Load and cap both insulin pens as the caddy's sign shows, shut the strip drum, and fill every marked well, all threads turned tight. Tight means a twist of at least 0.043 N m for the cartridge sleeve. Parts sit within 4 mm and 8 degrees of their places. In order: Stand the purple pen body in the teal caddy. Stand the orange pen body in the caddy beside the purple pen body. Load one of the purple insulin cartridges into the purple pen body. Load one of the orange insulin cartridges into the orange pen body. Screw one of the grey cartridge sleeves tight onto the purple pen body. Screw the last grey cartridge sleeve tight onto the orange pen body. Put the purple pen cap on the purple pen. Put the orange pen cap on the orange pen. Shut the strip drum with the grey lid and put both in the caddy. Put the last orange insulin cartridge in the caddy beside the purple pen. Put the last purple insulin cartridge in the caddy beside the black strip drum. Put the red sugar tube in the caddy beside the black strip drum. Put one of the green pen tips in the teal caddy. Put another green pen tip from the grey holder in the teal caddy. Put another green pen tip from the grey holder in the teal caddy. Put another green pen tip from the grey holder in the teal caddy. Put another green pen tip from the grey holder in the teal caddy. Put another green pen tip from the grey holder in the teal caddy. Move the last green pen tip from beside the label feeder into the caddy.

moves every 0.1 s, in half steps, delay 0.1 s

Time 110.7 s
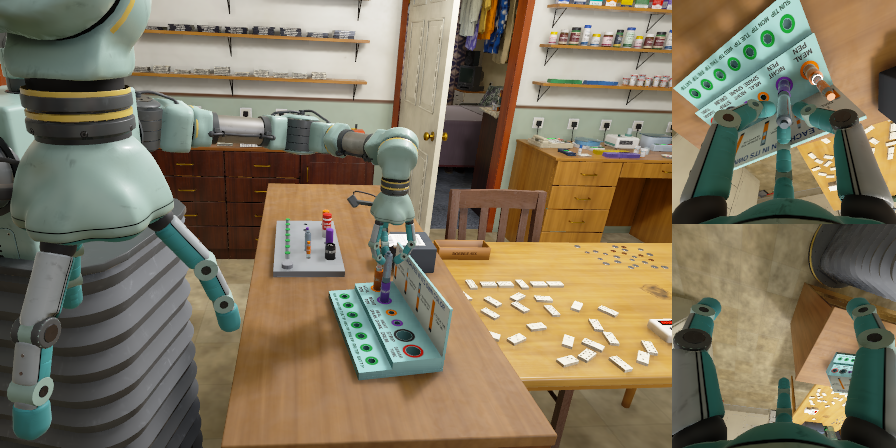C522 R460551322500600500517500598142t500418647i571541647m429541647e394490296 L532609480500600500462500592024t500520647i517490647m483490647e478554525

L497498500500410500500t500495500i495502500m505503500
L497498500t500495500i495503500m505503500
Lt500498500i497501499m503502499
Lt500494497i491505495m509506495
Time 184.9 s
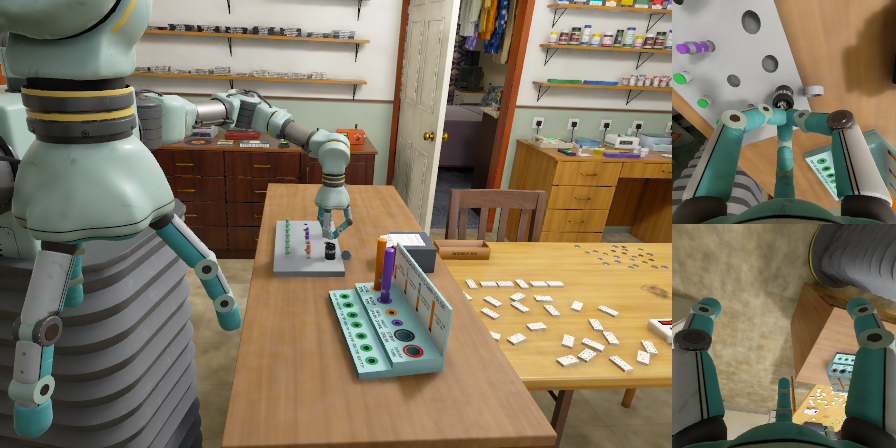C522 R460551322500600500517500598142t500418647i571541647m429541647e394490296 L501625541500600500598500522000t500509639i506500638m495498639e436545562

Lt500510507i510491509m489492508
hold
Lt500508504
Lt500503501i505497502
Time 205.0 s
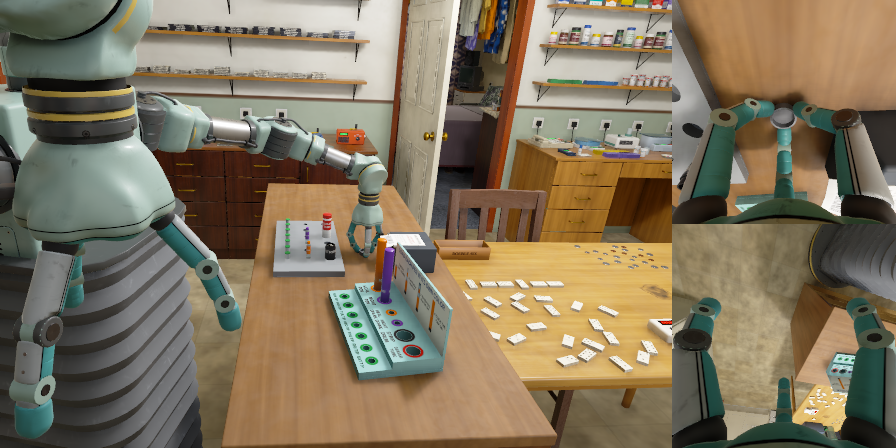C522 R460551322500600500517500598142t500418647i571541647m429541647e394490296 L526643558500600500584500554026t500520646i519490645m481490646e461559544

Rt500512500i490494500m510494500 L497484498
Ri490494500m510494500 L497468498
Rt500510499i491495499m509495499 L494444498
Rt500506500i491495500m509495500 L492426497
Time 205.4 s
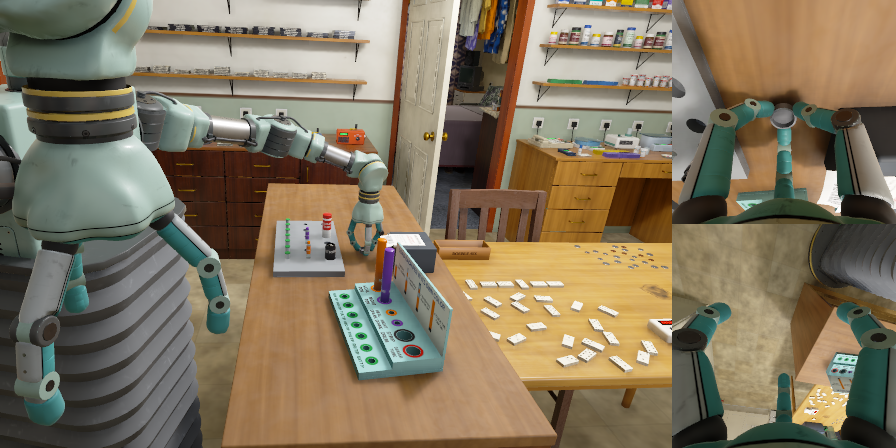C522 R460551322500600500517500598124t500429647i561535647m439535647e394490296 L526640558500600500584500554026t500520646i519489646m481490646e461558545

Rt500505500i490495500m510495500 L489406488497500500500
Rt500505500i490494500m510494500 L485392480494500501500
Rt500506500i490494500m510494500 L481388469489500501500
Rt500508500i490494500m510494500 L477390459482500503500
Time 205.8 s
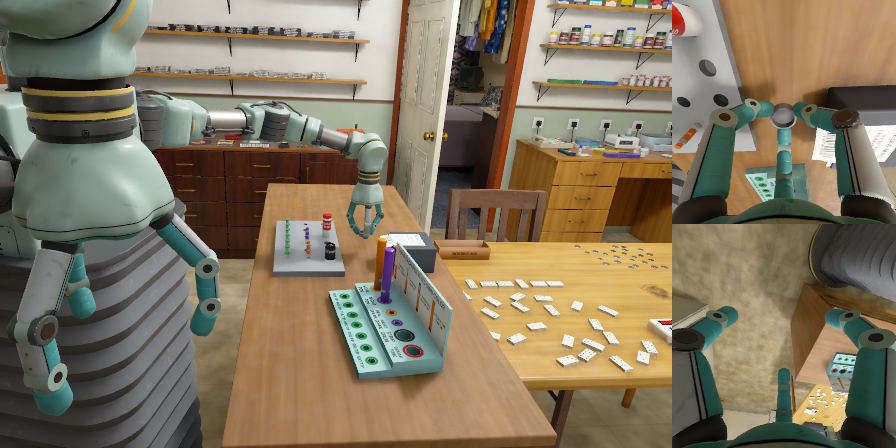C522 R460551322500600500517500598099t500438647i548528647m452528647e394490296 L524622556500600497584502554026t500520646i519489646m481490646e455548551

Rt500508500i490494500m510494500 L471398446475500506500
Rt500509500i490494500m510494500 L467406435467500507500
Rt500509500i490494500m510494500 L463414427461500507500
Rt500509500i489494500m511494500 L461420420457500506500
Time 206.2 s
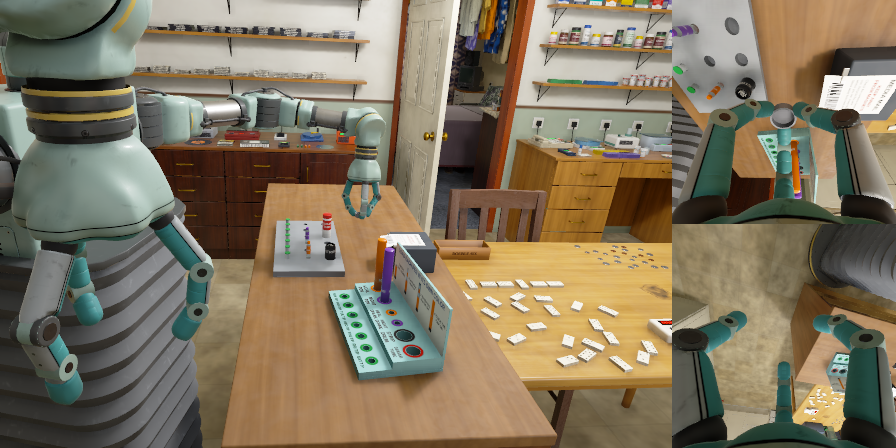C522 R460551322500600500517500598074t500448647i537521647m463521647e394490296 L519606545497598480584514553026t500520646i519489646m481490646e450542555

Rt500510500i489494500m511494500 L459424416455500508500
Rt500512500i495497500m505497500 L458426415455500508500
Rt500512500i496497500m504497500 L458430415455500508500
Rt500512500 L459430414455500508500
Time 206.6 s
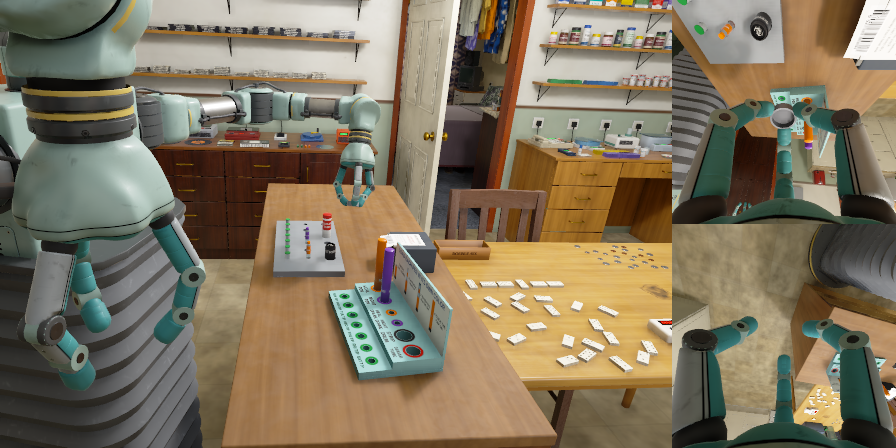C522 R460551322500600500517500598052t500462647i528516647m472516647e394490296 L512593530493589455583530547026t500520646i519489646m481490646e446541558

Rt500505498i490495497m510495497 L460434412454500507500
Rt500503500i499500500m501500500 L460436409454500507500e483498512
Rt500505499i495497498m505497498 L459442406454500507500
Rt500511498i490494496m510494496 L462446403455500508500
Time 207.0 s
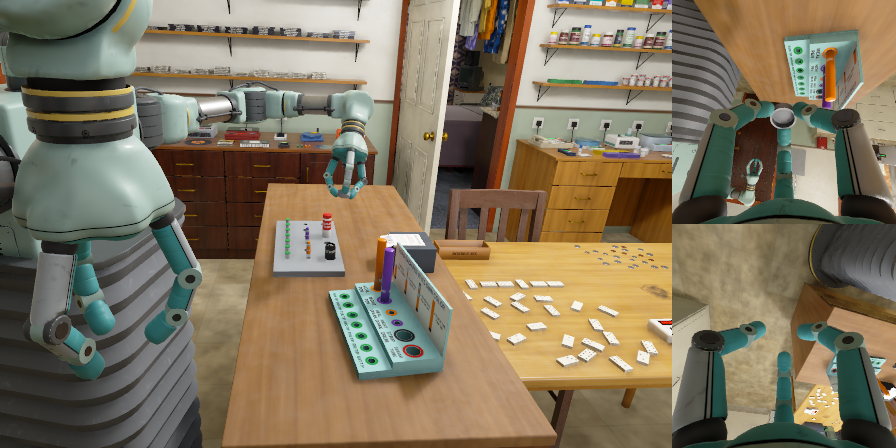C522 R460551322500600500517500598040t500469646i523513646m477513646e394490296 L506582514489574433581545537026t500520646i519489646m481490646e442541560

Rt500501500i501500500m499500500 L466458399455500508500
Ri506503502m494503502 L468468395455500508500
Ri508505503m492505503 L472478391454500507500
Rt500498501 L474488388453500508500
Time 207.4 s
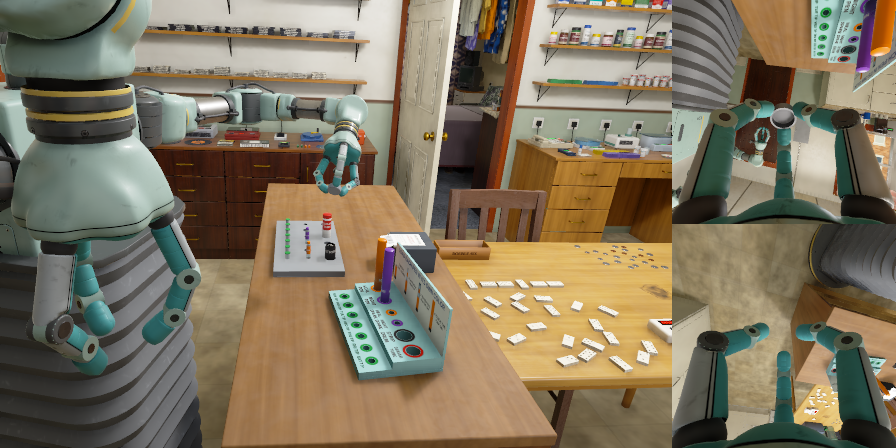C522 R460551322500600500517500598040t500471646i524514646m476514646e394490296 L500576496486553416579557523026t500520646i519489646m481490646e440543561

L477498385454500507500
L478504383454500507500
L478508383454500507500e528530484
L479508381454500507500e536538477
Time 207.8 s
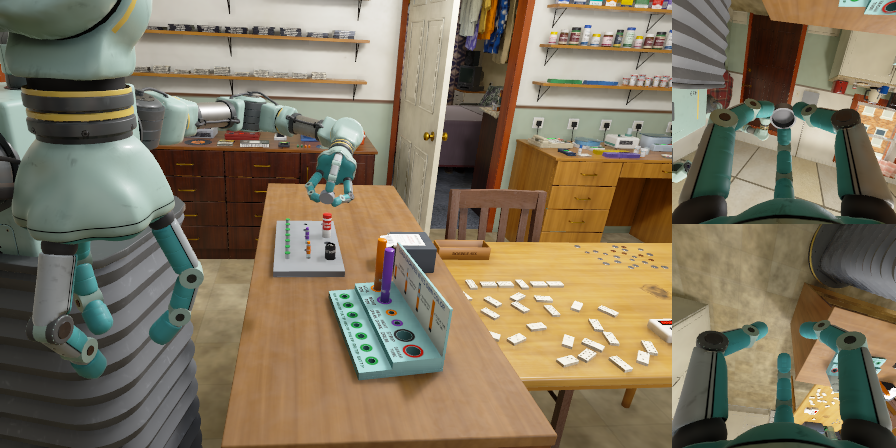C522 R460551322500600500517500598042t500470647i525515647m475515647e394490296 L497575475484528405576564506026t500520646i519489646m481490646e442548559

L480510384455498508500
L481508383455498508500
L481510383455498508500
L480510384455500508500
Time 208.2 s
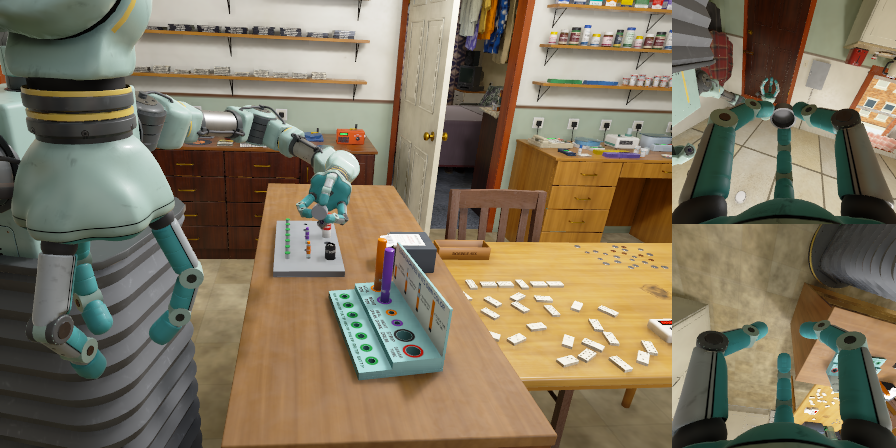C522 R460551322500600500517500598042t500470647i525515647m475515647e394490296 L494577455484501401573567489026t500520646i519489646m481490646e449557554

L481510395459500506500
L484508411465500505500
L488504432473498504500
L491502450480498502500t500493497i491506497
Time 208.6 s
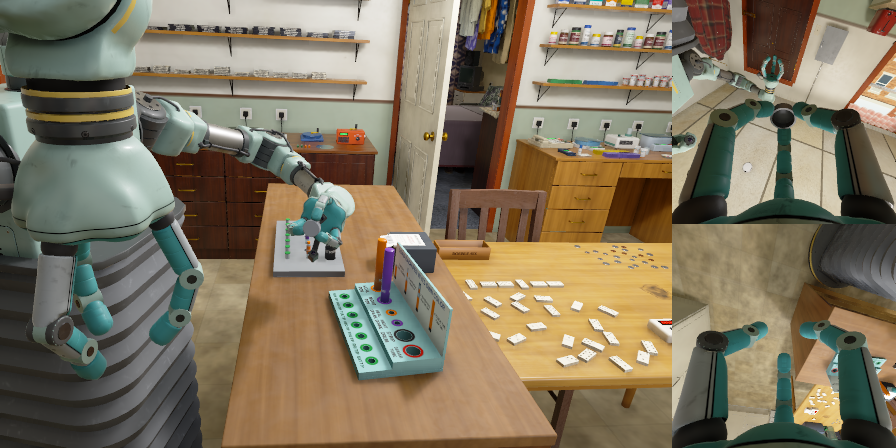C522 R460551322500600500517500598042t500470647i525515647m475515647e394490296 L491578438484479404571566474026t500520646i519489646m481490646e455570545

L492500471
hold
hold
hold
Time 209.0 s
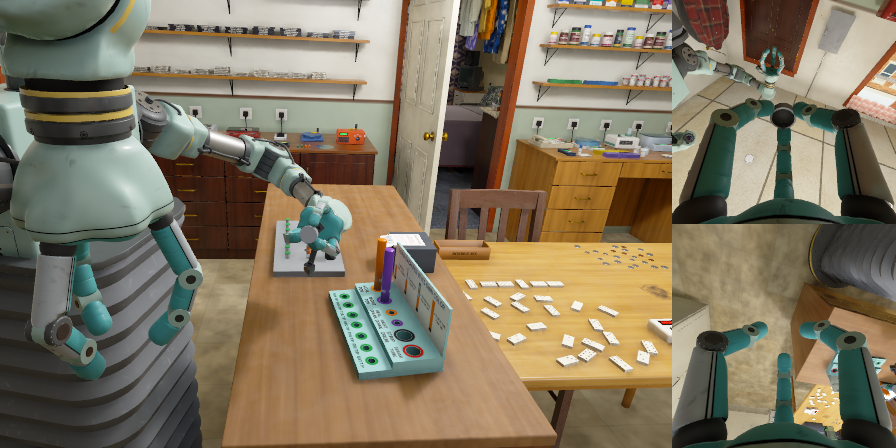C522 R460551322500600500517500598042t500470647i525515647m475515647e394490296 L491578434485474405571565471026t500520646i519490647m482489646e456574543

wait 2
R497496500 L498498503
R494496501
hold
Li490505495
hold
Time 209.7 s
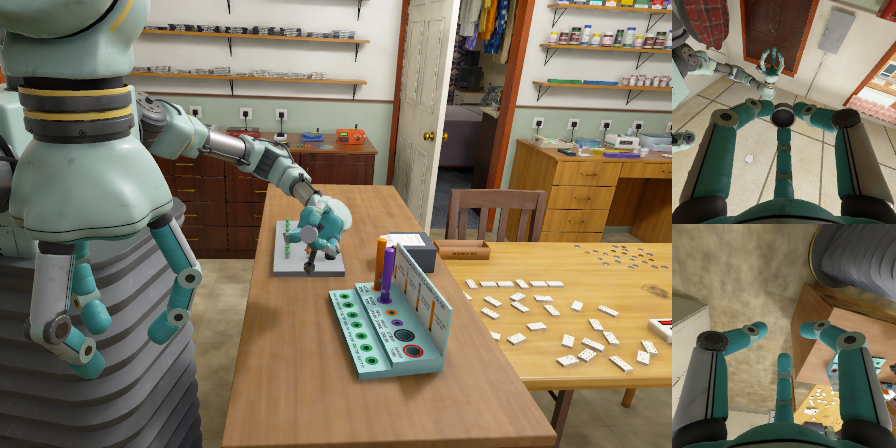C522 R459551322500600500517500598042t500470647i525515647m475515647e394490296 L491578435485474405571565471026t500520646i519490647m482489646e456573543

hold
hold
R497498498501500498500
R495502491504498495500
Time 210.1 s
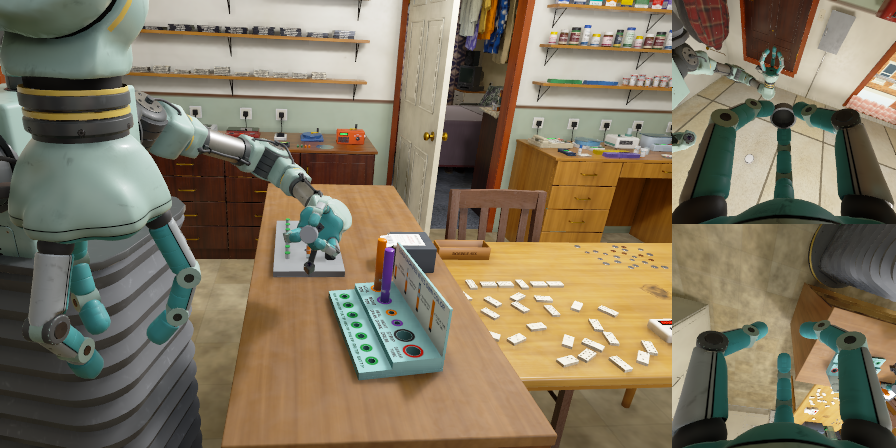C522 R459551322500600500517500598042t500470647i525515647m475515647e394490296 L491578435485474405571565471026t500520646i519490646m482490646e456573543

R492506484508496493500e480514489 L497498500
R489510476510494490500e471522485 L497498500
R485514470514492488500e462528480 Le507496498
R485522468517490485500e454540474
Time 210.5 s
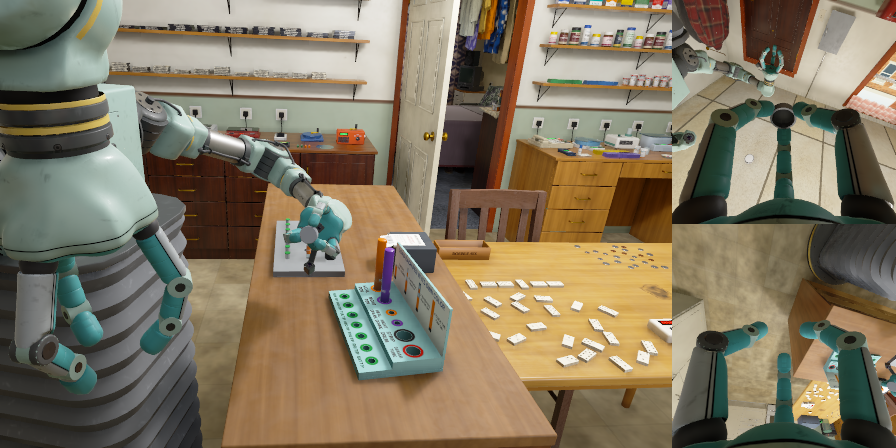C522 R458553318505600506514494599042t500470647i525515647m475515647e388494293 L491578435485474405571565471026t500520646i519490646m482490646e456574543

R486530466519486482500e448552469
R488538467523484477500e448566466
R491546475524480473500e446580465
R497554485528476468500e451594466
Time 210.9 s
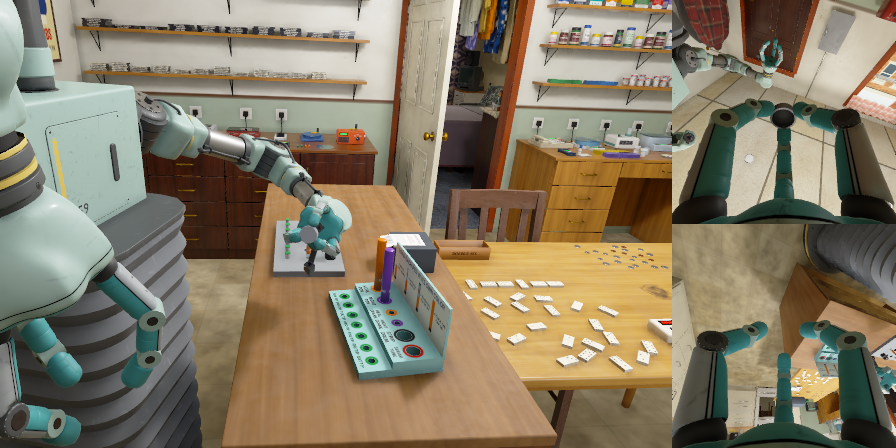C522 R457559313516597520503479598042t500470647i525515647m475515647e378505287 L491578435485474405571565471026t500520646i519490646m482490646e457573543

R506560499527472466500e459604468
R516564512530468462500e472616470
R528566532529466457500e484622475
R540566552529462454500e503628480
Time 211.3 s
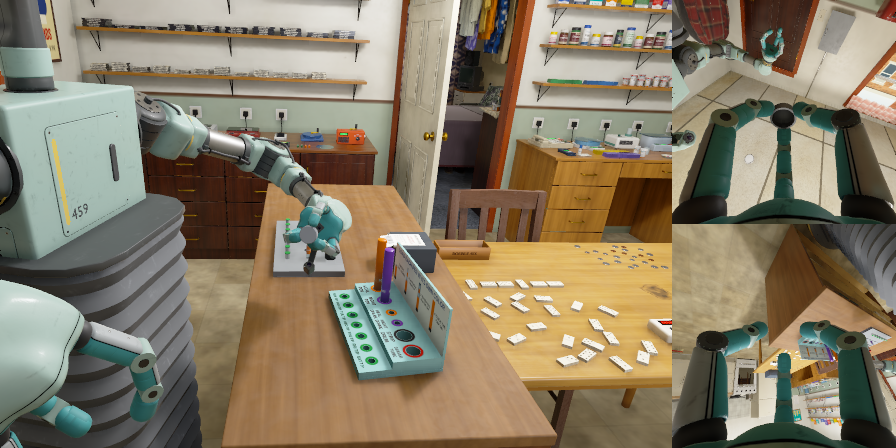C522 R460570315531586541480464591042t500470647i525515647m475515647e372525282 L491578435485474405571565471026t500520646i519490646m482490646e457573543

R551562574527458450500e520634485
R558554594525456449500e545634492
R564542615525454446500e563634501
R570528634522454443500e582620509
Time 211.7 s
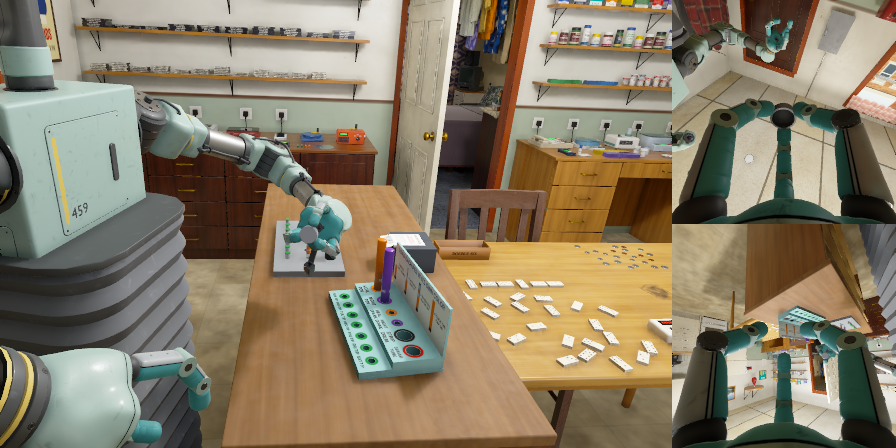C522 R470580329541567562447462576042t500470647i525515647m475515647e377546280 L491578435485474405571565471026t500520646i519490646m482490646e457573543

R571514651520452442500e599612517
R567500660516452444500e609590523
R557488666514454444500e617570529
R549480667511456445500e622552536
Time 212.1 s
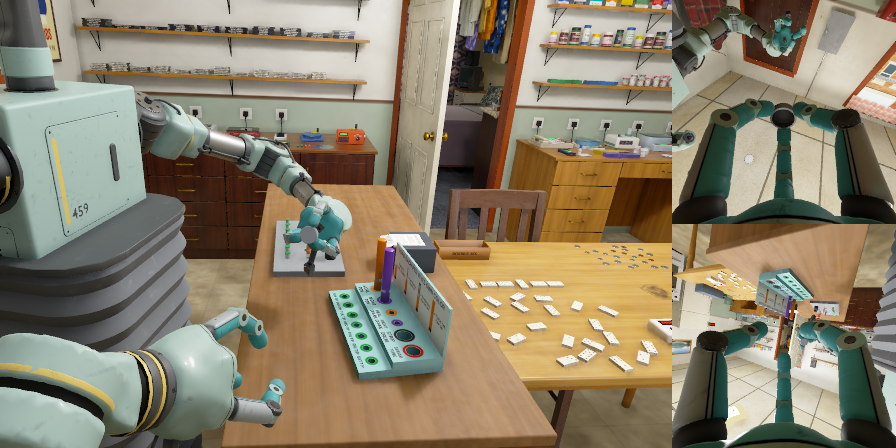C522 R483581356538545580417478552042t500470647i525515647m475515647e395563283 L491578435485474405571565471026t500520646i519490646m482490646e457573543

R537474662508458448500e617542539
R525470655506460451500e616528544
R512470645503462454500e609512543
R502472632502466458500e600502544
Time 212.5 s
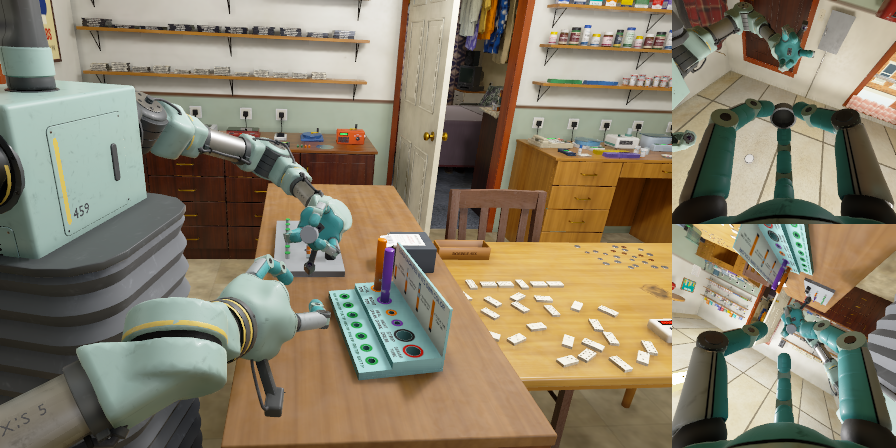C522 R488576384529532590404504529042t500470647i525515647m475515647e415568290 L491578435485474405571565471026t500520646i519490646m482490646e456573543

R496474617501470463500e589492540
R493478599499474469500e575490537 Li490504495m509505496
R491482579500480474500e562486531
R490486561499484479500e549492529
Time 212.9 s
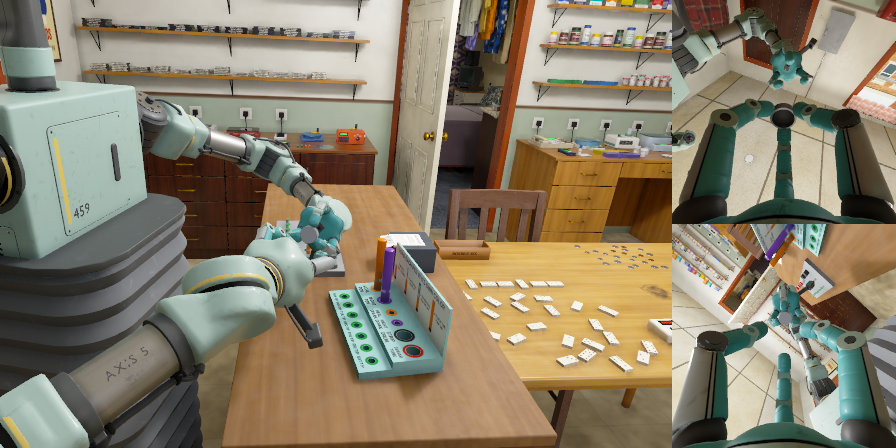C522 R488572403519527595404523512042t500470647i525515647m475515647e428567296 L491578435485474405571565471026t500520646i518489646m481490646e456573543

R491490544500488484500e535492520
R493492528e524494514
Re512498507
hold
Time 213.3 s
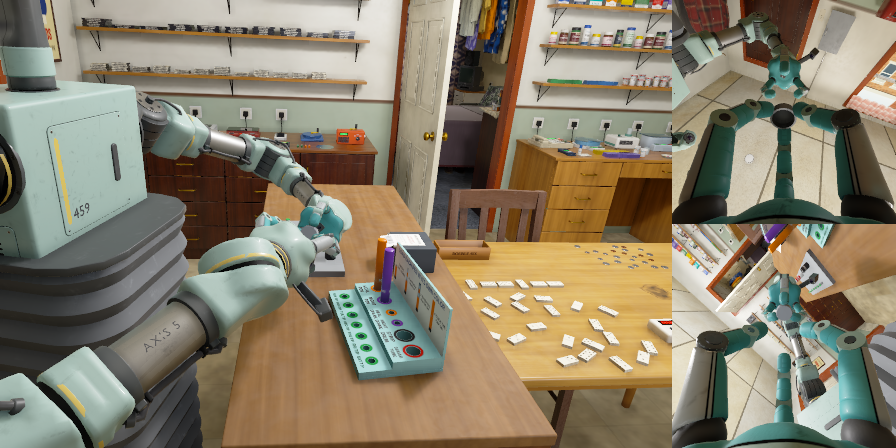C522 R487571409515526595405530507042t500470647i525515647m475515647e433565299 L491578435485474405571565471026t500520646i518489646m481490646e456573543

hold
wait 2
R497498500
R498498509
R499500520
